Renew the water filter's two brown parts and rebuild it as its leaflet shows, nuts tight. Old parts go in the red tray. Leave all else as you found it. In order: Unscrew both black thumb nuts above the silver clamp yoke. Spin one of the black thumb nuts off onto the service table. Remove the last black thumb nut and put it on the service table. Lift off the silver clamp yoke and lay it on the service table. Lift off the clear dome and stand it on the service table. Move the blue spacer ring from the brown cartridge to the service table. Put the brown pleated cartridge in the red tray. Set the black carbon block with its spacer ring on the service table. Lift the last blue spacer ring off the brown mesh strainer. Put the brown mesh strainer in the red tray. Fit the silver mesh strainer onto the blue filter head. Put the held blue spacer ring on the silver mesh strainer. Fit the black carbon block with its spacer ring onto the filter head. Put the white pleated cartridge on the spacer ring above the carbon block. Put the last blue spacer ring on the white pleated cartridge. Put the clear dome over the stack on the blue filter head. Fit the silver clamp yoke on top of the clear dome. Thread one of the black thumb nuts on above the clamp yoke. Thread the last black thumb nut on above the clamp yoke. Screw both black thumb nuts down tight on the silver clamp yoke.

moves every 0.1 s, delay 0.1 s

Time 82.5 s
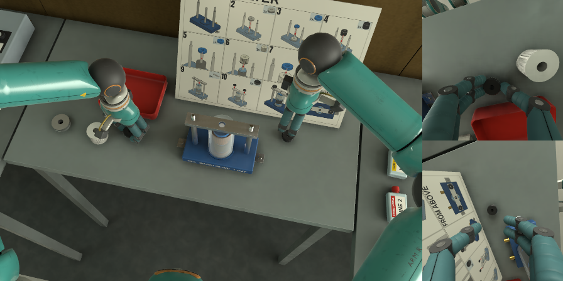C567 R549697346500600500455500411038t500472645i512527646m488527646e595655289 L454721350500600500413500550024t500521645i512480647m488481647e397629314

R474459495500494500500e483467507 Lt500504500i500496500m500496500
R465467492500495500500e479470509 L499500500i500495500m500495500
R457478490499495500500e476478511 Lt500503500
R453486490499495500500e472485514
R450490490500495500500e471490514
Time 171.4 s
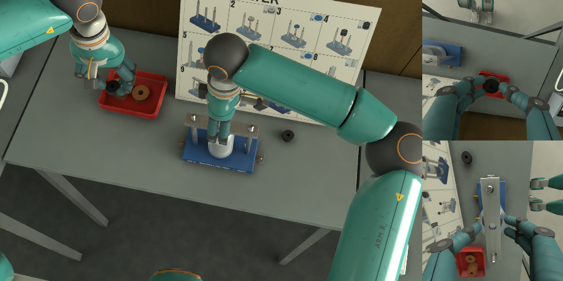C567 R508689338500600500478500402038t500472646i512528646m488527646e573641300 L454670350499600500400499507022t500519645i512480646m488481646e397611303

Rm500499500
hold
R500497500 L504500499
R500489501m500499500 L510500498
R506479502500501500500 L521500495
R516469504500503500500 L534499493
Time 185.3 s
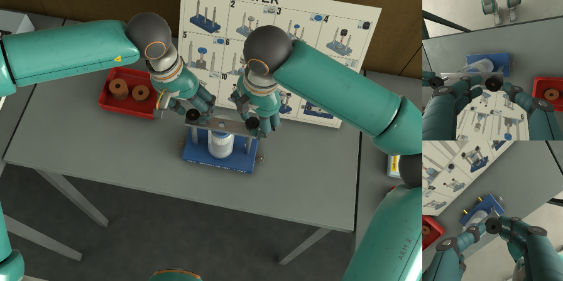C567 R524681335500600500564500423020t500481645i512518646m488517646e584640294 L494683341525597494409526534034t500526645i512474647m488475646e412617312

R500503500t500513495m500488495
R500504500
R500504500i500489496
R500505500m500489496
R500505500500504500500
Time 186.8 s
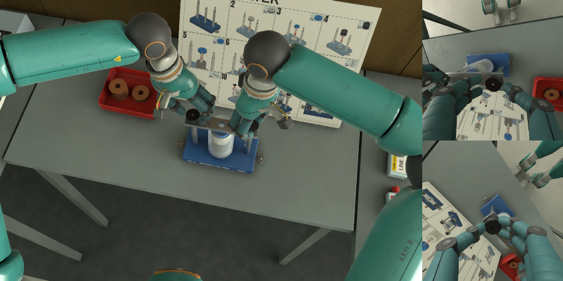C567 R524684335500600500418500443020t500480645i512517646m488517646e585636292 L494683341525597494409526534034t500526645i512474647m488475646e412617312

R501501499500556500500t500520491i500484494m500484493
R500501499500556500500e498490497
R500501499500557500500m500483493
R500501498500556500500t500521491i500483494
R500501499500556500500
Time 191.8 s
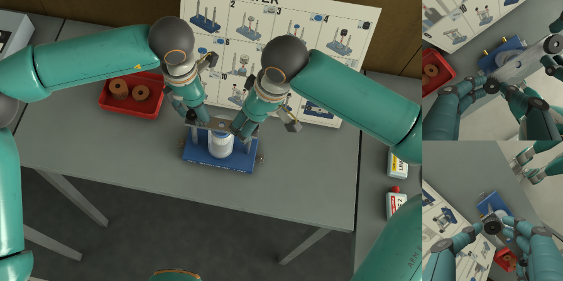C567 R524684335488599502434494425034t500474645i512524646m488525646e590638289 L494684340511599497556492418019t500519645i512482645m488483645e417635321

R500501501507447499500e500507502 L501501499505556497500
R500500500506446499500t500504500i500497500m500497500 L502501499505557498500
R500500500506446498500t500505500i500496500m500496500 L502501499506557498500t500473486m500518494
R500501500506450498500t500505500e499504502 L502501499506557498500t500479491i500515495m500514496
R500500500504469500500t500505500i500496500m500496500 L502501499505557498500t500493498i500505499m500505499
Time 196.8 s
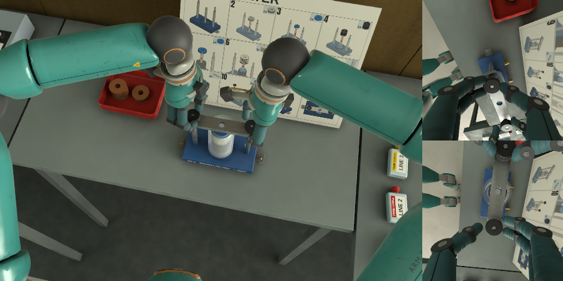C567 R524685334488599502494497600034t500474645i512525646m488525646e589629286 L494684341512599497562495579020t500519645i512482645m488482646e417627318

R501500500507443499500 L501500500507556498500t500479490i500515495m500513495e499507503
R501500501507444498500 L501501500507556497500t500476488i500517494m500515494
R500500501507444498500 L502500500506556497500t500473487i500519493m500517494
R500501501506444499500e500507503 L501501500506556498500
R501500501506444499500 L502501500507556498500t500473486
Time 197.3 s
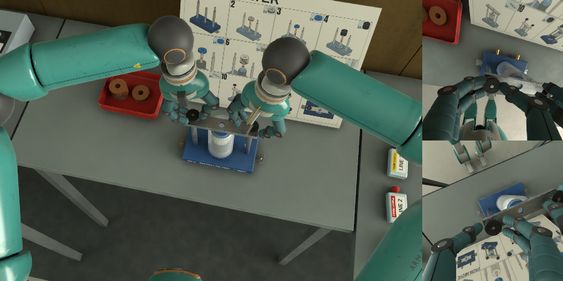C567 R524685334488599503411488544034t500474645i512525646m488525646e590633287 L494684340511599496598488487020t500519645i512482645m488483645e417632320

R501500501507444499500 L502500499507557497500e499508503
R500500501507444499500 L501500499506557497500
R500500501507444498500 L502501500506556497500
R500501501507444498500e500507503 L502501499506556498500
R500500501507444499500 L502501499506556498500t500474487m500516494
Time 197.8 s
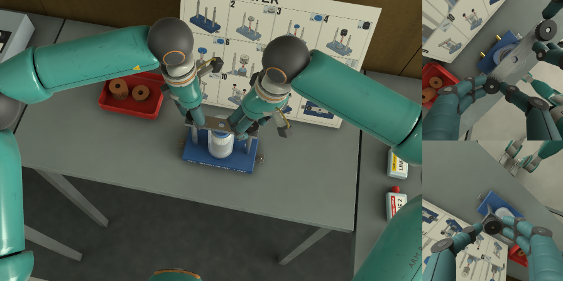C567 R524685335488599503417492445034t500474645i512525646m488525646e591638289 L494684340511599498538494408020t500519645i512482646m488483645e416637322

R500500501507444499500 L502501499505557498500e501507502
R500500501507444498500 L502500500505557498500
R500500500507444498500t500504500i500496500m500496500 L502500500505557498500t500480491i500515495m500513496
R500501500506444499500m500495500e500506502 L502501499506557498500t500493498i500505499m500505499
R500500500506447499500t500504500i500495500m500495500 L502501499506553498500t500501500i500499500m500499500e502505502
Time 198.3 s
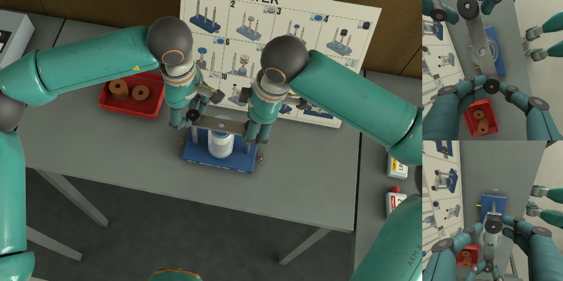C567 R524685335488599503505504400030t500476645i512523646m488523647e590642290 L493684341511599497440505420020t500519645i512481646m488482645e417641323

R500500500504467499500t500504500i500495500m500495500 L502501499503533499500t500502500i500498500m500498500
R500499500501492500500t500504500i500495500m500496500 L502500499500509499500t500503500i500497500m500497500
R500500500498521501500t500505499i500496499m500496499 L502501499498480500500t500503500i500497500m500497500
R501500500495544501500t500517493i500487495m500488495 L501501499495457501500
R501500500493554501500t500527486i500479491m500479491e500493498 L501500499494447502500m500499500
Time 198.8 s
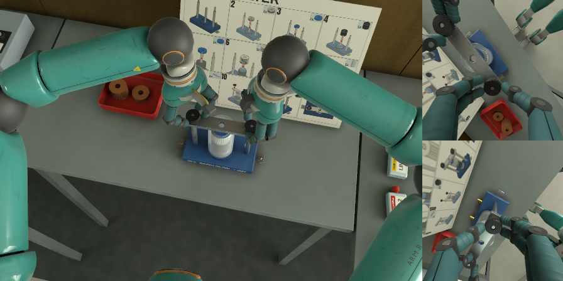C567 R524685335488599503522506403022t500480645i512519647m488519647e590642290 L494684340512599498426507433028t500523645i512478647m488478646e417642324

R501500500493556501500t500525487i500481492m500481492 L500500500494444502500t500501500i500499500m500499500
R501499499493556501500t500525488i500480492m500480492e501491497 L500499500494444501500t500501500i500499500e499489497
R500499498493556502500t500525488i500479491m500479491 L500500500494445501500t500502500i500498500m500498501
R500499498493556502500i500478491m500478491 L501499500494445501500
R500499498493556501500e500491497 L501500500493444501500
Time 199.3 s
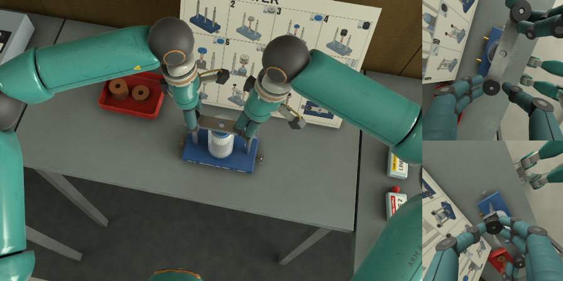C567 R524685335488599503428493431019t500482644i512518646m488518646e591639289 L494684340512599497519495402032t500525645i512476647m488477646e417638322

R500499498493556501500 L500499500494444502500m500499500
R499499498493556502500 L500499500494445502500
R499499498493556502500e500492496 L500502500493445501500e500498501
R499499498493556502500t500523489i500479491m500479491 L499500501494444501500e500492496
R498499498494556502500 L499500501494444502500
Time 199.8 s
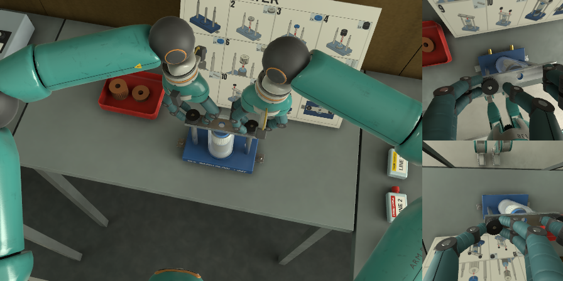C567 R525685335489599502405489528019t500483644i512519647m488518646e590635288 L495685341512599496593487466034t500526645i512475647m488475646e417634321

R498499499494556502500t500522490 L500497500494445502500
R498499499493556503500 L500501500494445501500
R498499500493557502500e499491496 L499500501494444501500e499488495
R498499500494557502500 L499500501494444501500
R498499500494556502500 L499499500494445502500
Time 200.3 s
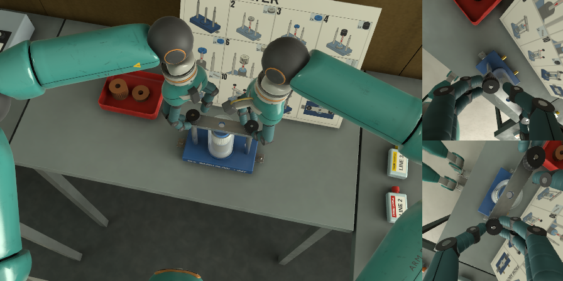C567 R524685334489599502476495597019t500482644i512518647m488518646e590630286 L494685341512599497577492563034t500526645i512475647m488475646e417629319

R499500500494556502500i500480491m500481492e498490496 L499499500494445502500
R499500500493556502500 L499500500493444501500
R499499500493556502500 L499500500494445501500e502489495
R499500500493556502500 L499500500494445501500
R499500500493556502500e496490497 L499500500494445501500
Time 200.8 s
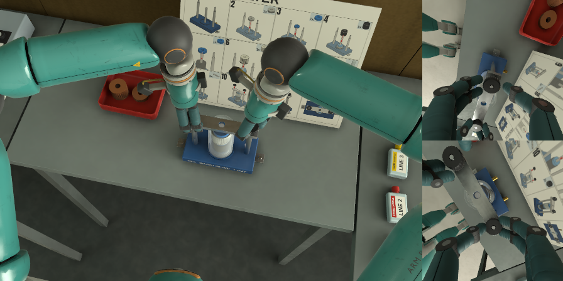C567 R524685334488599503571507570019t500481645i512518647m488517645e588625285 L494684341512599498487504599034t500526645i512475647m488475646e417623317

R499499500493556502500t500518493i500485494m500486496 L499500500493444501500e504486493
R499499500493557501500t500507498i500495499m500495499 L499499500494444501500
R499500500494553501500t500500499i500501500m500501500 L499499499494444502500t500496500i500504500m500504500
R499500500496533501500t500499499i500502500m500502500 L499501499493445502500i500505500
R499500500499512501500t500498499i500503500m500503500 L500499500494449501500t500496500i500505500m500504500
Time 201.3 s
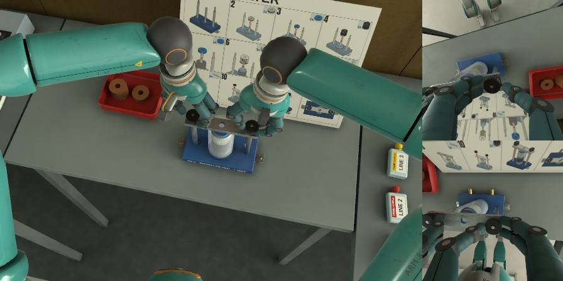C567 R524685335489599503597512479023t500479645i512519647m488519645e586620283 L494684341511599498408511539030t500524645i512477647m488477646e419616313

Rt500497500i500504500m500503500 L500499500497467500500t500496500i500505500m500504500
R500500500500500500500m500503500 Lt500496500i500504500m500504500
Lt500496499i500503499m500503499
Ri500502500 Lt500486495i500511496m500510497
R501500500500496500500t500498500m500501501 L500500500500504500500t500477489i500519492m500516493
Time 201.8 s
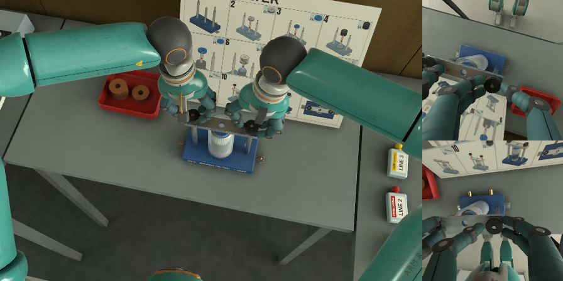C567 R523685335488599503596512475030t500476645i512524647m488523646e586620283 L494684341512599498401512500023t500521645i512481647m488482646e420613311

R501500499503477500500m500502501 L500500500502523500500t500479490i500517493m500514494
R500500499505457499500e503507502 L501500500505543499500t500482493i500516495m500513496
R500500499506447499500 L501500500506553499500
R500500499507445499500e503508502 L501500500506555499500t500480492i500518494m500514495e496510506
R501500500507445499500 L501500500506556499500t500481492i500517494
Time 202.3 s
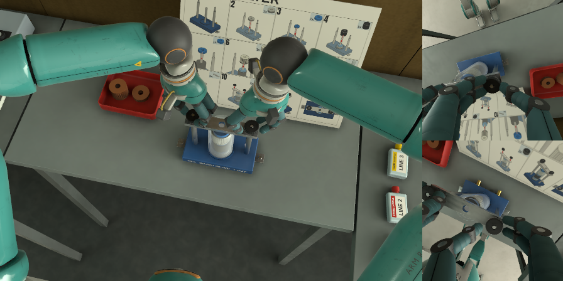C567 R523685334488599503592510537033t500474645i512525647m488524646e587623284 L494684341512599498420511559020t500519645i512482646m488483646e419617314

R501500499507445499500 L501500500506556498500t500483493i500515495m500512496
R501501500507445499500e502508503 L500500500506556498500i500514495m500511496
R500500500507445499500 L501500500507556499500t500484494
R500499500507445498500 L501501500507555499500i500513495m500510496
R501500500507444498500 L501501500507555498500i500513496e498509504
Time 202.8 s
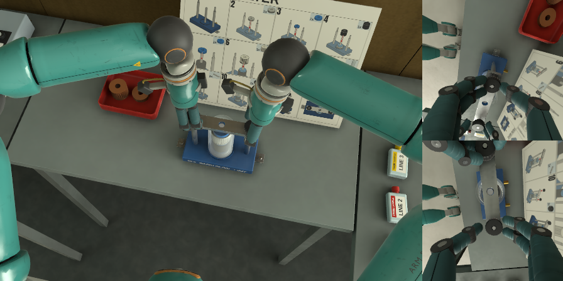C567 R524685334488599503518499598033t500474645i512525647m488524646e589627285 L494684341512599497510502600020t500520645i512482646m488483646e417624317

R501501500506445498500 L501501501507556498500t500482492i500514495m500511496
R501500501506445499500e502507502 L501501501507556498500t500479491i500516495m500513495
R501499501506445499500 L501501501507555498500t500477489i500517494m500514494
R501500501506445499500 L502500500507555498500t500476489
R500501501507445499500e502508502 L502501500506556498500m500514495
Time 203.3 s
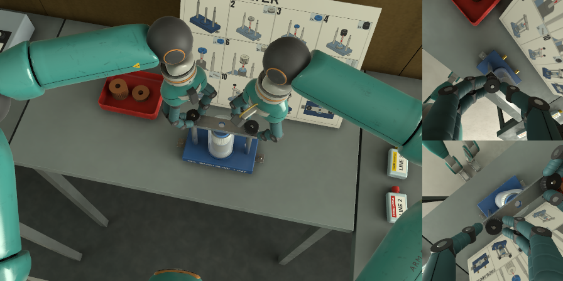C567 R524684334488599502426489566033t500474645i512525647m488524646e590632287 L494684340512599497589491544020t500520645i512483645m488484645e416629319

R500501501507445499500 L502501500506556498500t500475488i500518494m500515495
R500500501507444498500 L502500500507556497500
R500500501507445498500e499506503 L502501500506555497500e500507503
R500500501507445499500 L502501500506556497500
R500500501506445499500 L502501499506556497500
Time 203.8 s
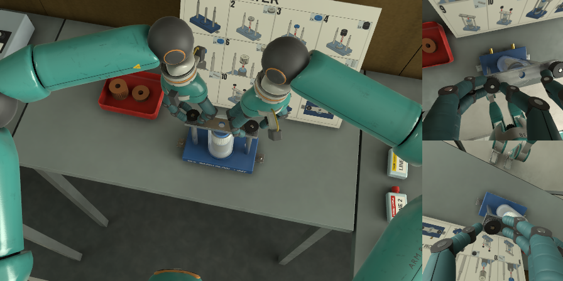C567 R524685335488599503405490470033t500474645i512525647m488524646e591636288 L494684340511599497583489446020t500520645i512483645m488484645e417634321

R501501501506445498500e499505503 L502501499506556497500
R500500501507445498500 L502501499506556498500
R500499500507445499500 L502500499506556498500
R500500500506445499500 L502501499505556498500e501507502
R500501500506445499500 L502501499505556498500
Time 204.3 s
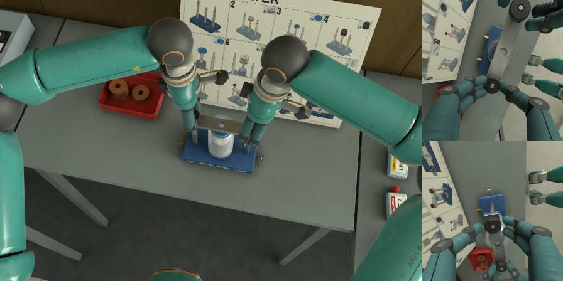C567 R524685335488599503476500403033t500474645i512525647m488524646e591640290 L493684341511599498496498400019t500519645i512482646m488484645e416639323

R499500500507445499500t500503501i500496500m500496500e499504502 L502501499505556498500t500482493i500513496m500511497
R500501500507445498500t500504501i500495500m500495500 L502501498505555498500t500494498i500505499m500504499
R500499500507448499500t500504500i500495500 L502501498505552498500t500501500i500499500m500499500
R500500500504467500500t500505500i500495500m500495500 L502501498503533499500t500502500i500498499m500499499e500501500
R500500500501491500500t500504499i500497499m500498499 L502501498501510500500t500503500i500497499m500497500
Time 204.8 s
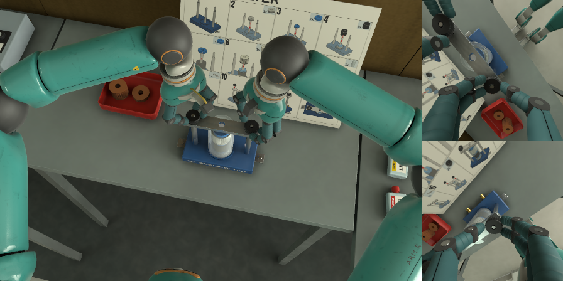C567 R523685335488599503566510425026t500478646i512521647m488520647e590644291 L493684341512599498416509446023t500521645i512481647m488482646e417643324

R500500500498521500500t500512495i500490496m500491497 L502500498498480501500t500504500i500496500m500496500
R501500500495543501500t500522490i500483493m500484494e499493499 L501501499495457501500i500497500
R501500500494553501500t500524488i500481492m500482492 L501500500494447501500
R501499500493555501500t500525488i500480492m500480492 L500500500494445501500i500498500m500499500
R501499500493556502500t500526487i500479492m500479492e501492497 L501499499494444501500m500498500e499489497
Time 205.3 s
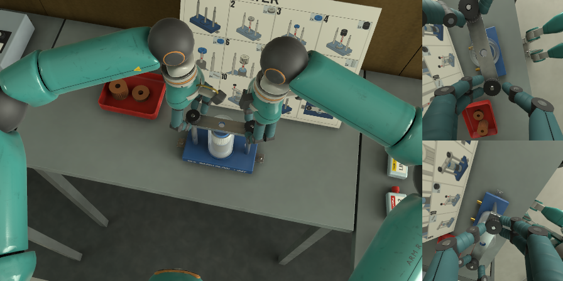C567 R524685335489599503514505401020t500481644i512519646m488518646e590643291 L494685340512599497459502409031t500525645i512477646m488478646e417641323

R501499499493555502500t500528486i500477491m500478491 L501500499493444502500m500498501
R501499498494555501500 L501499500494444502500t500501500i500499500m500498501
R500499498493555501500e501492497 L500500500494445501500
R500499498493556502500t500526487i500478490 L500500500494444501500
R500499498493555502500t500525489i500478491m500479491e500491496 L500500500494445501500e500496499
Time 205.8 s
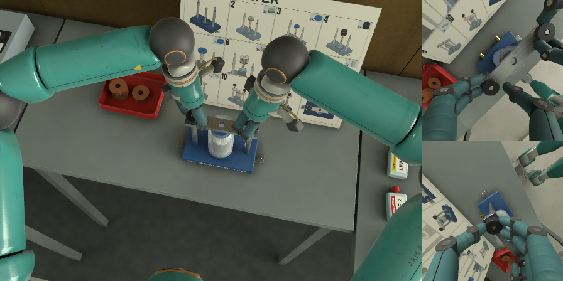C567 R524685335489599503423493437019t500482644i512519647m488518646e591639289 L494684340512599497556491418034t500526645i512475646m488475647e417637322

R500499498493555502500t500524489i500479491 L500500500494445502500e500492498
R499499498493555502500 L499499501494444502500
R498499498493555502500t500522490m500479491 L500498501494444501500
R498499498493555502500e500499499 L500503500493445501500e500491497
R498499499493555502500t500520491i500480491m500480491e500494497 L499499500494445501500
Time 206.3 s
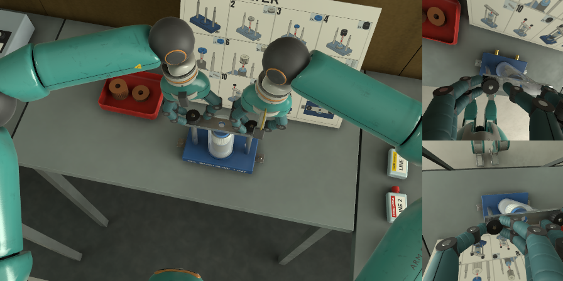C567 R525685335489599502406489533019t500483644i512519647m488519647e590634288 L495685341512599497599488507034t500526645i512475646m488475647e417633321

R498499499494555502500 L499499501494445501500
R498499499494555502500 L499500500494444501500
R498499499494555502500e499491496 L499499501494444502500e502487495
R498499500494556502500 L499500501493445502500
R498499500494556502500t500522491i500479491m500480492 L500499500494445501500
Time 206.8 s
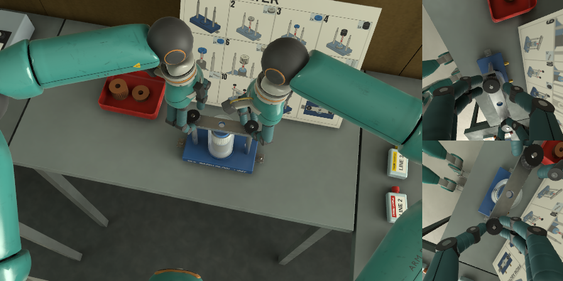C567 R524685334489599502479495598019t500482644i512519647m488518646e590630286 L494685341512599498546497589034t500526645i512475646m488475647e417627318

R498499500494555502500e498490496 L499500500494445501500
R499499500494555502500 L499499500494444501500e502486493
R499500500494555502500 L498500500494444501500
R499500500494555502500t500522490i500481492m500482493 L499499499494445501500
R499500501493555502500e496490497 L499500500493445501500
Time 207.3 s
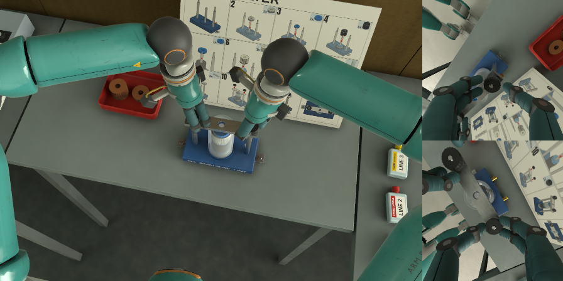C567 R524685334488599503572506569020t500481645i512518647m488518646e588626285 L494685341512599498448508585034t500526645i512475646m488475647e418621315

R499500501493556501500t500516494i500486495m500487496 L499500500493444501500t500496500i500504500m500504500
R499499500493555501500t500506498i500495499m500496499 L500500500494445501500t500495500m500505500
R499500500494551502500t500499500i500501500m500501500 L500500499494449502500i500504500m500505500e507486492
R500500500496532501500t500498500i500502500m500502500 L500499499496467501500t500495500i500504500m500505500
R500500500499512500500t500497500i500503500m500503500 Lt500501500i500504500m500504500
